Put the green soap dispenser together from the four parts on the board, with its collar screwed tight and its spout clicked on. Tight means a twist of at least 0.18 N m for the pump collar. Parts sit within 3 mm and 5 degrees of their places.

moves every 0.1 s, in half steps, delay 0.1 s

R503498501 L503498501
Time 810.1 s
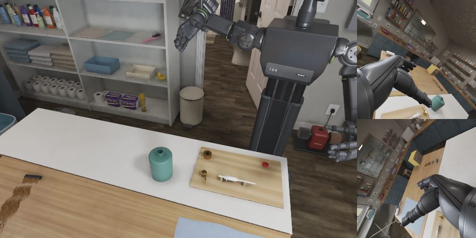C538 R509563437517515403410542491081t513490603i518589604m503589605r489590602l476588586e514571551 L604611369407514534535505593081t513510603i518411604m503411605r489410602l476412586e680656426

B500498500
B501493502
B502486503
B502478505
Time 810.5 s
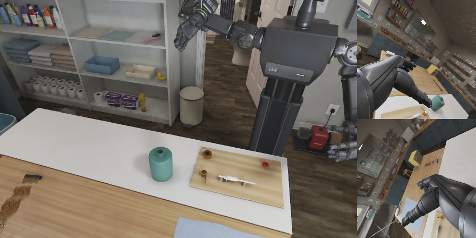C538 R509562436517516403410542491081t513490603i518589604m503589605r489590602l476588586e513571551 L603611369407514534535505594081t513510603i518411604m503411605r489410602l476412586e679656426

B503471506
L495498507 B504465508
R496500506 B505459509
B505453511
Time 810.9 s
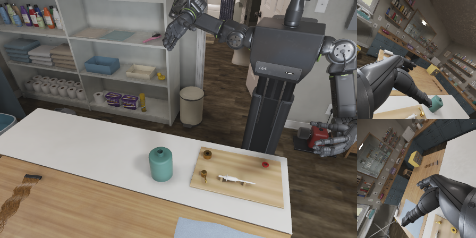C538 R498563439519516403410542489081t513490603i518589604m503589605r489590602l476588586e502571554 L594611373406514532533505594081t513510603i518411604m503411605r489410602l476412586e670656431

B505447512
B506443513
B507439513
B507436514
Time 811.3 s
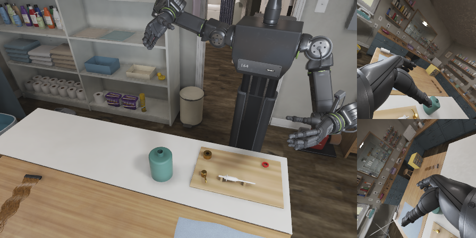C538 R480563444522516404411542486081t513490603i518589604m503589605r489590602l476588586e480571558 L578611381405514529530505595081t513510603i518411604m503411605r489410602l476412586e653656441

B507434515
B508432515
B508431515
B508432515
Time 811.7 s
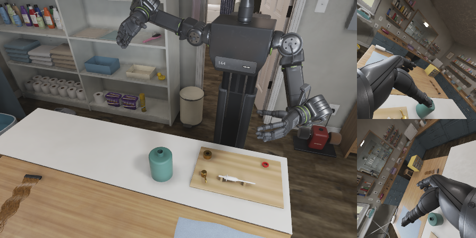C538 R457563448526516405411542482081t513490603i518589604m503589605r489590602l476588586e453571562 L557611390404514525526505597081t513510603i518411604m503411605r489410602l476412586e630656453

B507433515
B507434514
B507436514
B507440513
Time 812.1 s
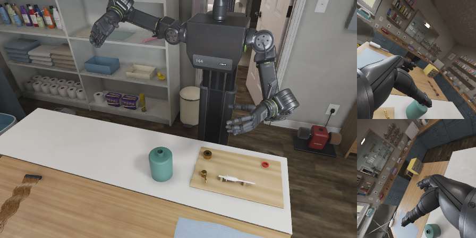C538 R433563451531515406412543478081t513490603i518589604m503589605r489590602l476588586e425571565 L536611397403514520521505598081t513510603i518411604m503411605r489410602l476412586e606656463

B507444513
B506449512
B505454510
B504460509
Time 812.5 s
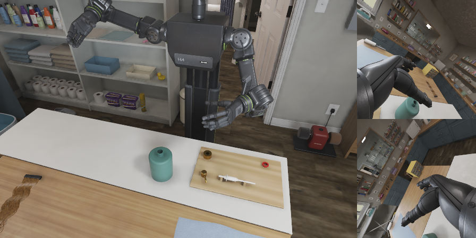C538 R414563453534515407413543475081t513490603i518589604m503589605r489590602l476588586e401571566 L519611403402514517518505598081t513510603i518411604m503411605r489410602l476412586e586656472

B504466508
B503472506
B502479504
B501487503
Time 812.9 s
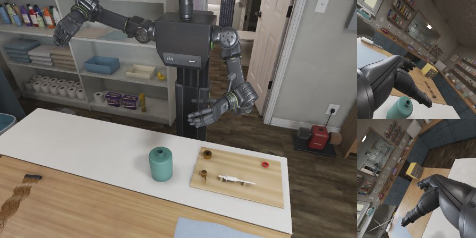C538 R402563454536515408414543473081t513490603i518589604m503589605r489590602l476588586e386571567 L509611406402514515516505599081t513510603i518411604m503411605r489410602l476412586e573656476

hold
hold
hold
hold
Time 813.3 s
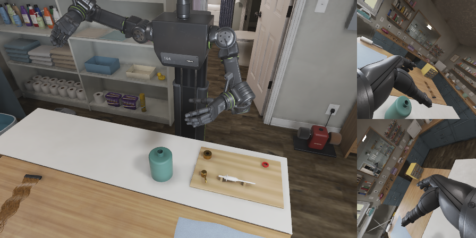C538 R402563454536516408414542473081t513490603i518589604m503589605r489590602l476588586e382571567 L508611406402514515515505599081t513510603i518411604m503411605r489410602l476412586e570656478

hold
hold
hold
hold
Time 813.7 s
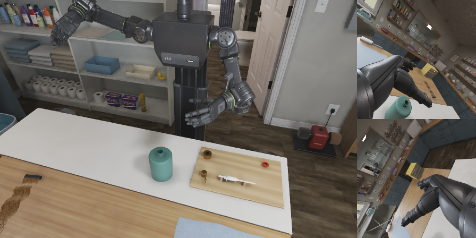C538 R401563454536515408414543473081t513490603i518589604m503589605r489590602l476588586e383571567 L507611406402514515515505599081t513510603i518411604m503411605r489410602l476412586e570656477

hold
hold
Li499500500m500510501r500506501l500501500
Li497500500m500537490r500528499l501515506
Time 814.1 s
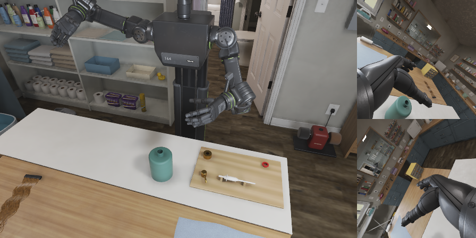C538 R401563454536515408414542473081t513490603i518589604m503589605r489590602l476588586e382571567 L507611406402514515515505599081t513510603i518411604m503411605r489410602l476412586e570656478

Li496500500m501549470r501552479l504541500
Li496500500m502537462r502548457l506553479
Lm502517470r500527459l504537462
Lm501504487r501505474l501514466
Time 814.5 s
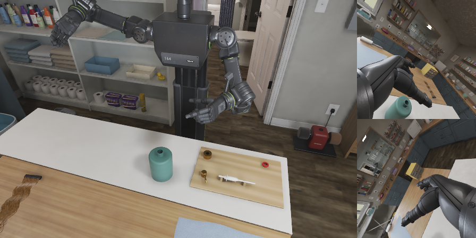C538 R401563454536516408414543473081t513490603i518589604m503589605r489590602l476588586e382571567 L507611406402514515515505599062t513510603i513411604m505461573r490466572l482462578e570656478

Lm500502494l501501484
Lm500500496l501500496
Rt500499500i500501500 Lm500500497r500500498l501500498
Rt500495498i500506497m500503498r500501499 Lr500500499
Rt500488494i500514492m500511494r500507496l500503498
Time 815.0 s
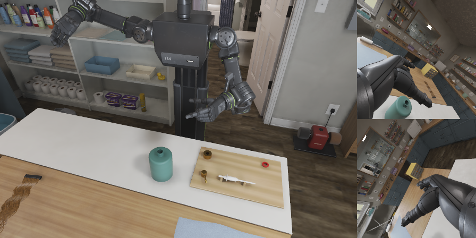C538 R401563454536515408414543473081t513489603i518589604m503589605r489590602l476588586e382571567 L507611406402514515515505599061t513511603i513411604m505463563r492466556l482468552e570656478

Rt498484490i500519488m500517490r500513493l499510493 Ll500500499
Rt499485489i500516489m500517488r500514491l499512490
Rt499490491i500511490m500511491r500514490l498512488
Rl499508492
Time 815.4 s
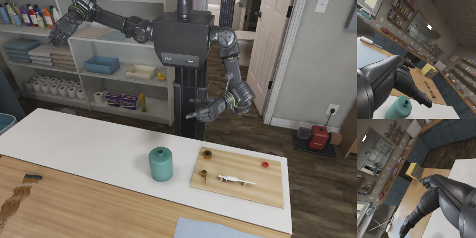C538 R401563454536516408414542473081t511474594i518604597m503605596r489601596l476595580e382571567 L507611406402514515515505599061t513511603i513411604m505463562r492466556l482468551e570656478

Ri500503495r500506495
Rt501499499l499503496
Rl499503496
R500500504498500492500
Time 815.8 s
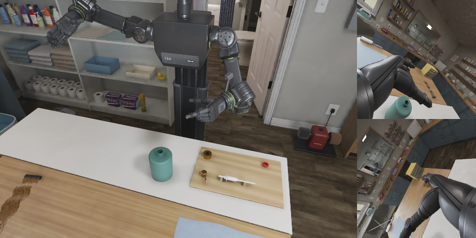C538 R401563454536515408414542473081t512469589i518610590m503610591r489611588l475603573e382571567 L507611406402514515515505599061t513511603i513411604m505463562r492466556l482468551e570656478

R499502507497498479500
R495506509494498461500
R493508512490494440500
R492508515486492418500
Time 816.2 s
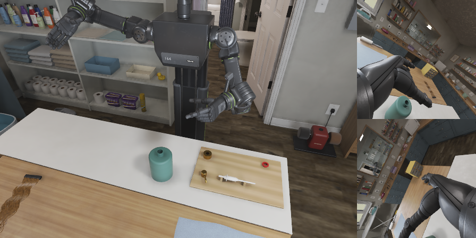C538 R401563454538511408418550472081t512469589i518610589m503610591r489611588l474604572e382574567 L507611406402514515515505599061t513511603i513411604m505463562r492466556l482468551e570656478

R494504519482488395500
R496498520478484375500
R498490519475478354500e496620500
R499480516472470335500e500638482
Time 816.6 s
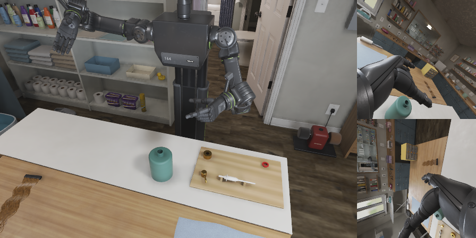C538 R400563456541482411453580463081t512469589i518610589m503610591r489611588l474604571e380586569 L507611406402514515515505599061t513511603i513411604m505463562r492466556l482468551e570656477

R496470511470460317500e507654461
R491460504471448302500e518662437
R485456496473434288500e532666411
R479456486476418280500e549664382
